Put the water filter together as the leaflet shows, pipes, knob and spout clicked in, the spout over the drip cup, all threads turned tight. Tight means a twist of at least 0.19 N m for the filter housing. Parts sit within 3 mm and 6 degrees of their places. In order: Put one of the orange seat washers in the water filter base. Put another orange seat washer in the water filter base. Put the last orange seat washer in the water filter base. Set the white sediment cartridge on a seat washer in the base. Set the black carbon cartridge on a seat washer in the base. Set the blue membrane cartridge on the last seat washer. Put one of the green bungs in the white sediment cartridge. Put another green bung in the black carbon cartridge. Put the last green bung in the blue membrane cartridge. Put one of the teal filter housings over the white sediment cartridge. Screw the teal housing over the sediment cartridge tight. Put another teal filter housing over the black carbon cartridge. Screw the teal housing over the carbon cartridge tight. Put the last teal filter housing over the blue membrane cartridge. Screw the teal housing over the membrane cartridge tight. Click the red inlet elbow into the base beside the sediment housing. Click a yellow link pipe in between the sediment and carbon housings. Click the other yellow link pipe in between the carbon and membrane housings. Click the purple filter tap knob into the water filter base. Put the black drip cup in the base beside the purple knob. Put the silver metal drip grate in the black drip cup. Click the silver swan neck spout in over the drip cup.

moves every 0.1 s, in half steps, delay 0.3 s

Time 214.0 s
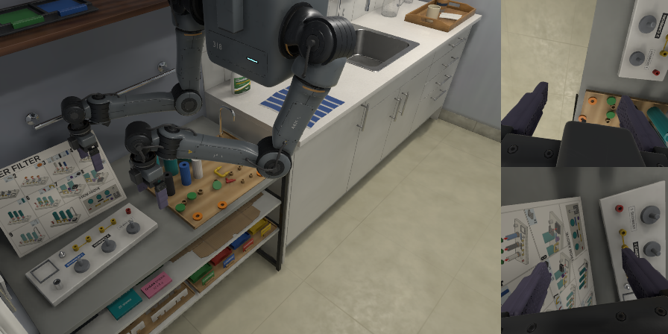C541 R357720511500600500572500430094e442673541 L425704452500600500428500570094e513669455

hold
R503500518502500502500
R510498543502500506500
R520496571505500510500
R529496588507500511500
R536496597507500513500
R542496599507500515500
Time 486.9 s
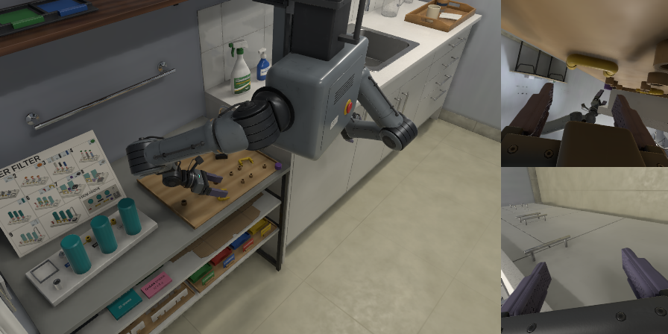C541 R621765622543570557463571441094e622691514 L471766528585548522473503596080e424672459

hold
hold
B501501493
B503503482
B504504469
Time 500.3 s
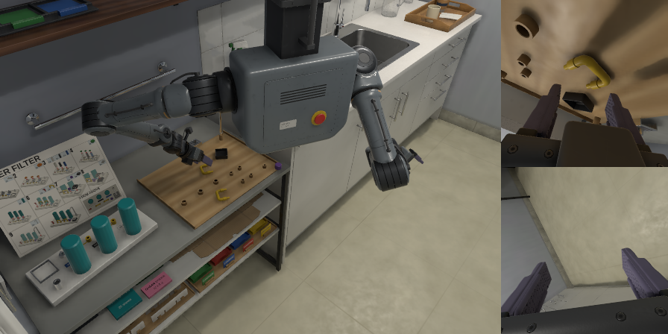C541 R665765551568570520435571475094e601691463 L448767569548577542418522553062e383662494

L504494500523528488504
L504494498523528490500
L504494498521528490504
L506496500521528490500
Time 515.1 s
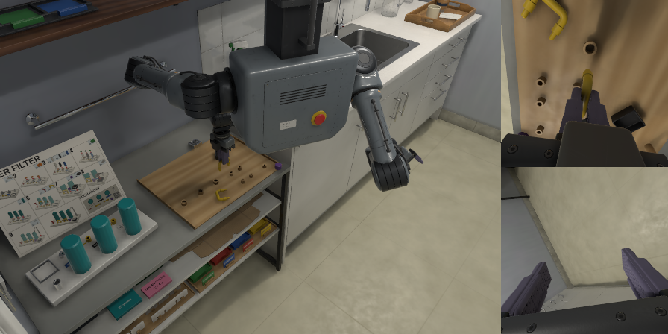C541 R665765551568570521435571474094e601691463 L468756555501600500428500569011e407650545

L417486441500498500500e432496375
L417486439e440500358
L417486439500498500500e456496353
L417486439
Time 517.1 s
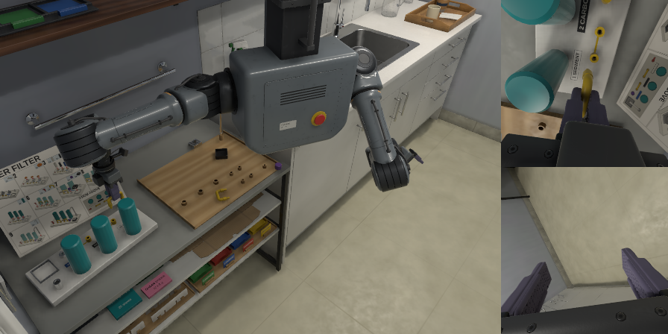C541 R665765551568570521435571475094e601691463 L376742489501600500424501565011e398637430

L489554493e480504528
L498530498
hold
hold
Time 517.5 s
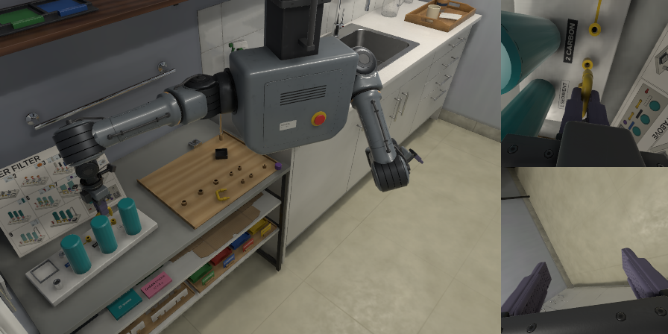C541 R665765551568570521435571474094e601691463 L367755482500600500423500564011e396639432

hold
L500510500
L502520500e487498517
L502524500e484492521
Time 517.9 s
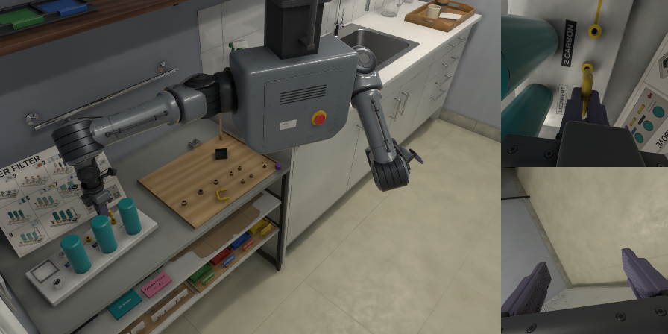C541 R665765551569570520435571474094e601691463 L367757482500600500423500564011e394639434

L500520500
L500512500
hold
hold
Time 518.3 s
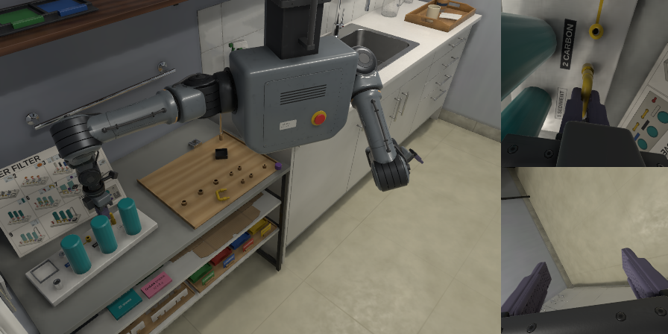C541 R665765551568570521435571475094e601691463 L367761482500600500423500564011e392638437

hold
L502508500
L504516500
L504522500e486498519
L506528500e484498525
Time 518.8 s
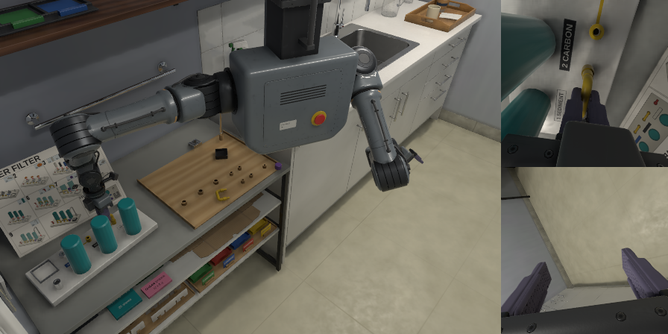C541 R665765551569570520435571474094e601691463 L367763482500600500423500564011e392638438

L508530499
hold
hold
hold
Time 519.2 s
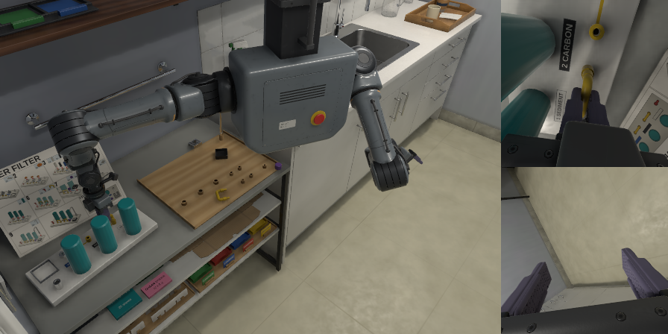C541 R664765550568570520435571474094e601691463 L367763482500600500423500564011e391637440

L506520500
L504510500
L500500500
L500492500
hold
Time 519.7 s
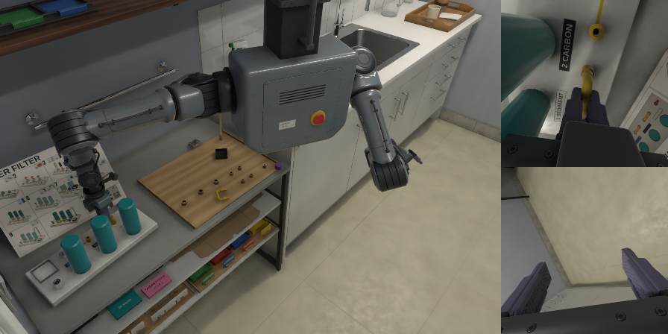C541 R664765550568570520435571474094e601691463 L367763482500600500423500564011e391637440

L498490500
hold
hold
L500494500
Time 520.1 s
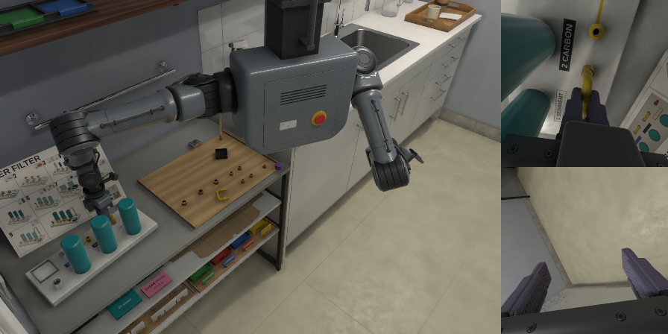C541 R665765551569570521435571475094e601691463 L367763482500600500423500564011e391637439

L500496500500500500517
hold
hold
hold
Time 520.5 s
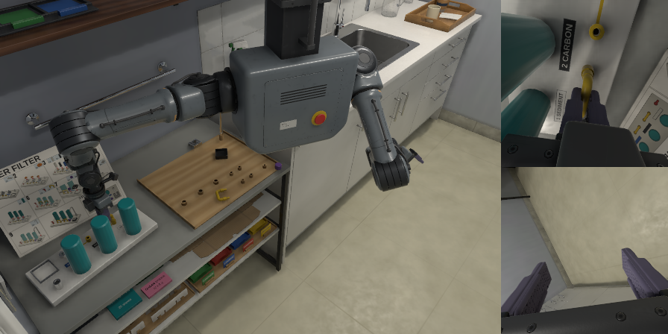C541 R665765551569570520435571475094e601691463 L367763482500600500423500564011e391637440

hold
hold
hold
hold
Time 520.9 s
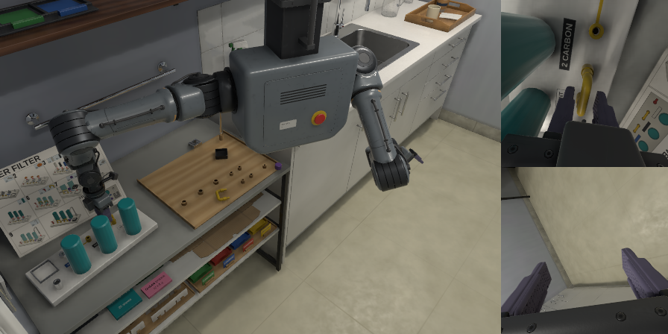C541 R665765551569570520435571475094e601691463 L367762482500600500423500564028e391636439

L502474500502500498500
L504446502503502494500
L506422503505506492500e529486462
L515410509507508487504e533484457
L534408517511510483500e533484459
L550414524514512479509
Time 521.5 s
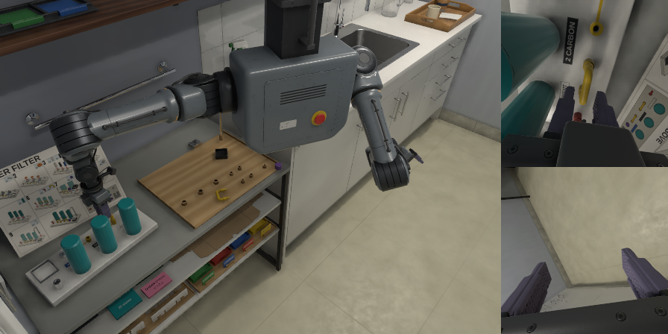C541 R665765551569570520435571474094e601691463 L368754482503600502424501565028e393635436

L571436534516514475500
L588462541516516473505e511502485
L596490544516514473500
L600510546516514475505
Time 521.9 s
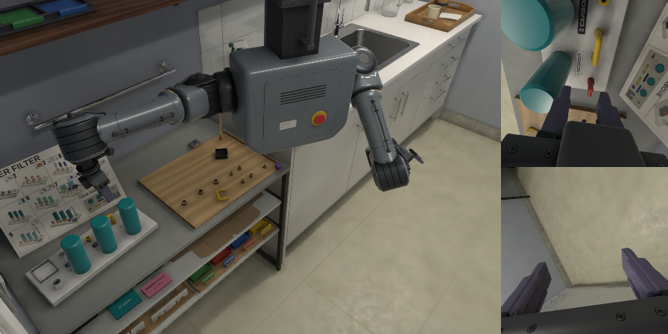C541 R665765551569570520435571474094e601691463 L376735486516598510429504571037e400631427

L598526544516514477500
L594534542516512479506e485518513
L594536542514510479500e480522522
L592538541514510479505e474522528
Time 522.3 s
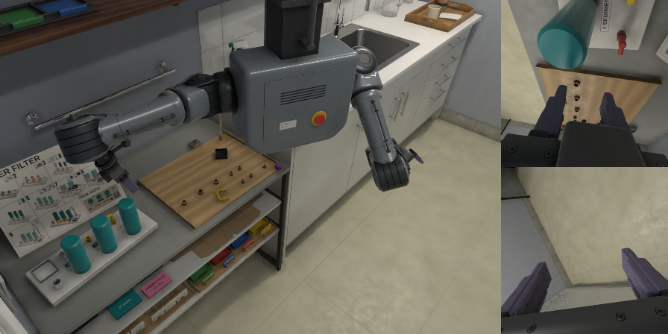C541 R665765551569570520435571475094e601691463 L397734496536591518439508579047e401632426

L590538541514512479500e465520541
L587536539512512481505e457508558
L589536539512512481500e452504576
L591538539514510481505e451516584
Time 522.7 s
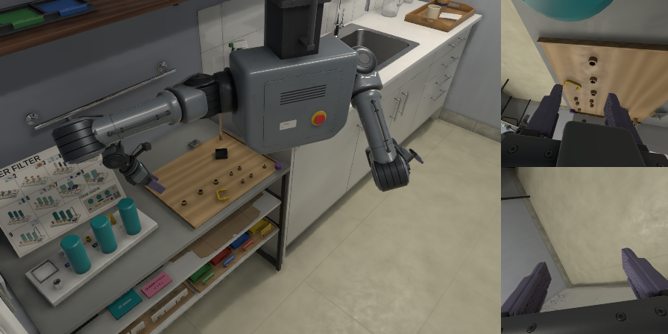C541 R665765551569570521435571475094e601691463 L417742505552582524448509585058e397636431

L589538539514510481500
L589538539514512481505
L589538539514512479500
L589538539512510479505e485564588
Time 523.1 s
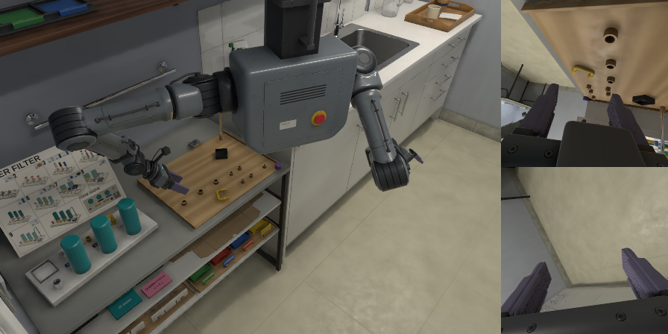C541 R665765551569570520435571475094e601691463 L437750514566571526457507590068e387639447

L589536539512510481500e497572583
L585534535513510483500e504570578
L569528531511508485500
L550520520509506489500
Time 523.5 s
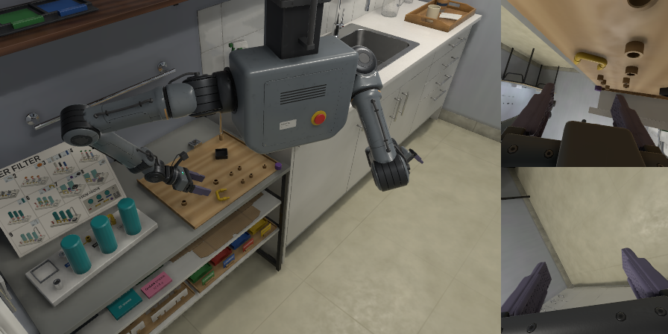C541 R665765551569570521435571475094e601691463 L457759522578557526466504594078e381650468

L525510510
L506504503500500498503
L498500500500500500500
hold
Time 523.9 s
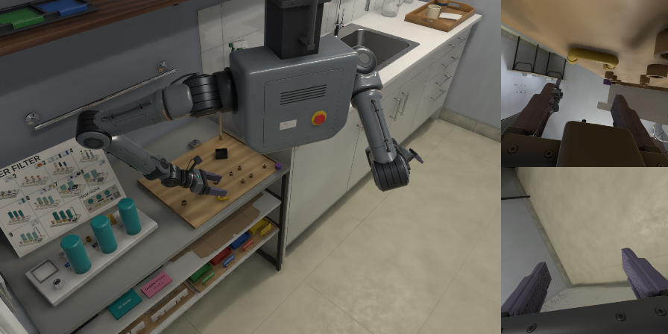C541 R665765551569570521435571475094e601691463 L471764528585546525472500596078e383664482

L498500500500500500500
hold
L500500500
hold
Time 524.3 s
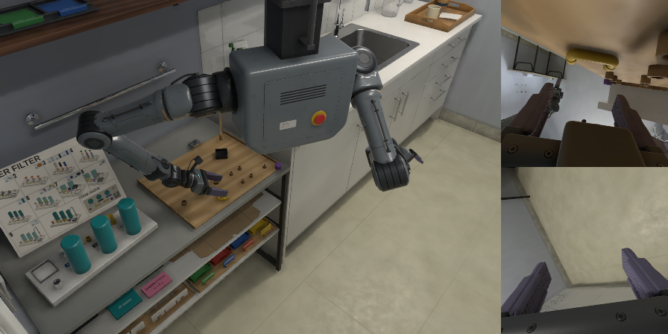C541 R665765551569570520435571475094e601691463 L471764528585546525472500596081e383665483

hold
L500524498
L500548498
L502548500
L500536502
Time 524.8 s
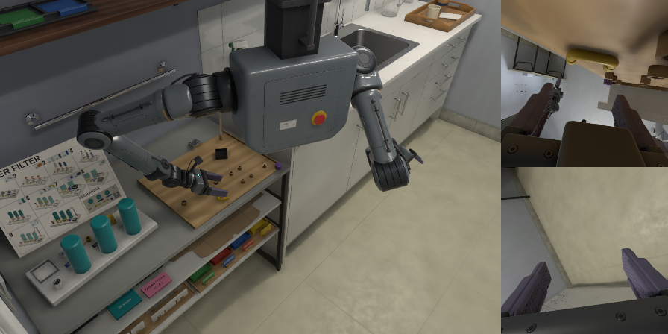C541 R665765551569570520435571474094e601691463 L471765528585546525472500596081e383665483

L498520500
hold
hold
L500500500500500500460
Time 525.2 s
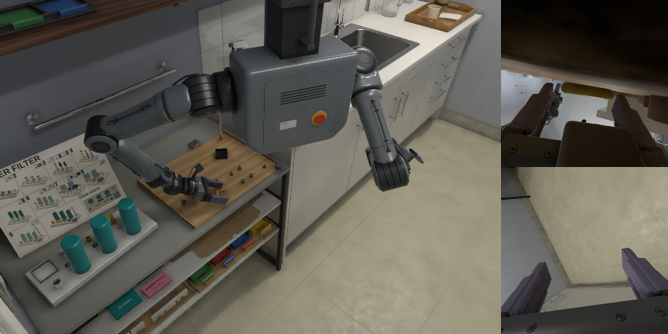C541 R665765551569570520435571475094e601691463 L471774528585546525472500596081e386671486

L500500500500500500460
L500500500500500500460
hold
L500500500500500500460
L500500500500500500460
L500500500500500500490
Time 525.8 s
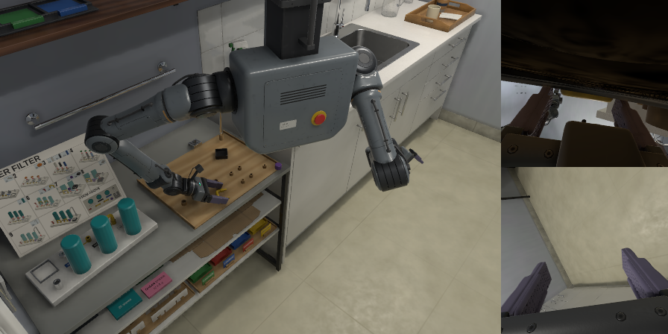C541 R665765551569570520435571475094e601691463 L471774528585546525472500596080e386672487

L500500500500500500490
L500500500500500500490
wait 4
L494474498498498500500
L484452497494496502500
L455456492484488503500
L433470487476480504500
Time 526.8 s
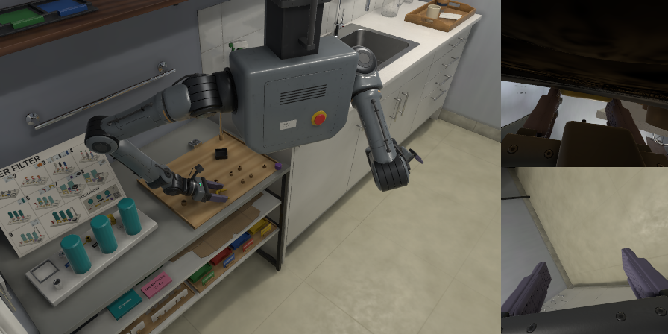C541 R665765551569570520435571475094e601691463 L471774528585546525472500596062e386672487

L422480484474476504500
L420484482474476504500
L420486482472476504500
L420484484472478506500
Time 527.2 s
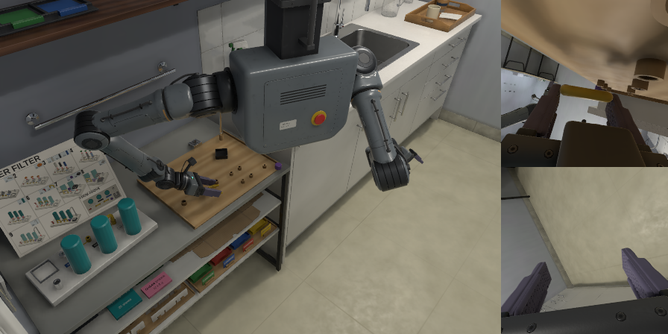C541 R665765551568570521435571475094e601691463 L462766526581551527463510592062e382661478

L420484484472478506500
L420486482472476506500
L420486480472476504500
L422486480472476504500
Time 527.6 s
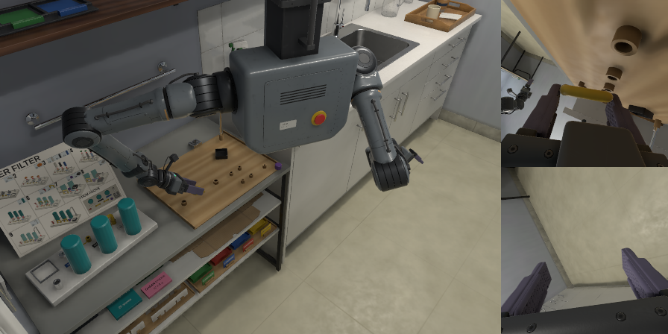C541 R665765551568570520435571474094e601691463 L444762523574560530446526580062e382651467

L422484480472476506500
L424484476472478506500
L424486474472478506500
L426486474472476506500
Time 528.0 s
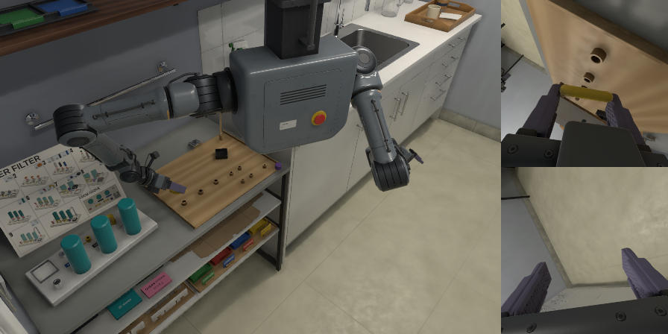C541 R665765551568570520435571474094e601691463 L427759519566569529432539562062e383643458

L427484470472476506500e510492475
L427484466472476504500
L429482466472476504500
L433482461470478506500
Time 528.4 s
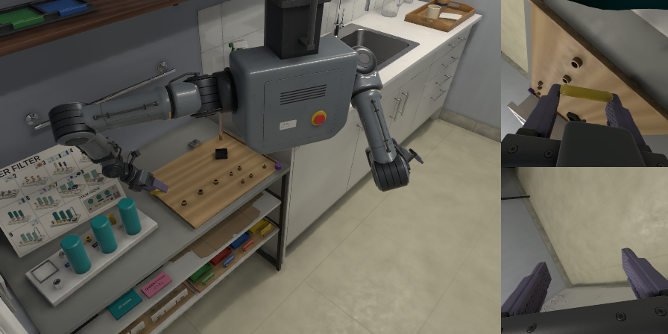C541 R665765551568570520435571474094e601691463 L410755513557578525420546540062e385638452

L432482459470478506500
L434482457472476504500
L436482455472476504500
L438482451472478506500
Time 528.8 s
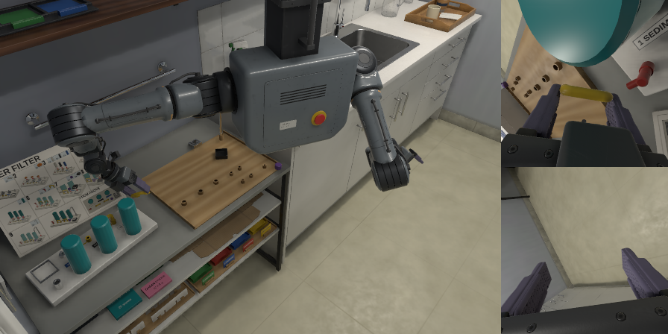C541 R665765551568570521435571475094e601691463 L394751505550585517413548514062e386637448

L439480447472478506500
L441480445472476506500
L443480444470476506500
L443482442470478506500
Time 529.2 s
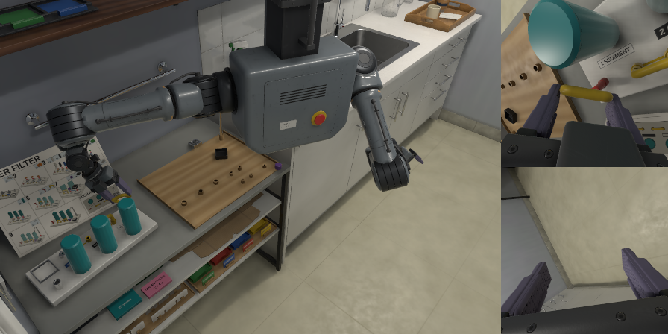C541 R665765551568570520435571474094e601691463 L380747495544589507411545488062e387635447

L445486444472478504500
L447490446472476504500
L452500448472476506500
L454510450472478506500
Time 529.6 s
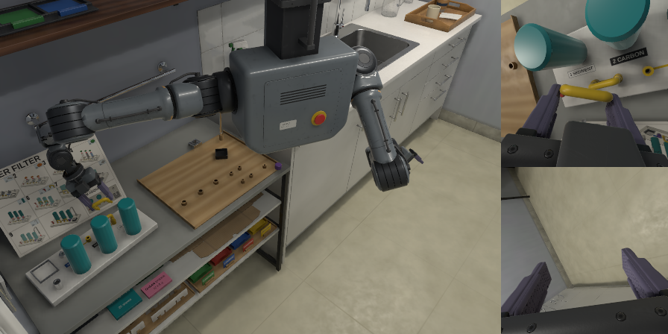C541 R665765551568570520435571474094e601691463 L367743483540592495414535463062e386635449

L458524455470478506500
L465540461470476506500
L473562468472476506500
L480576476474480506500
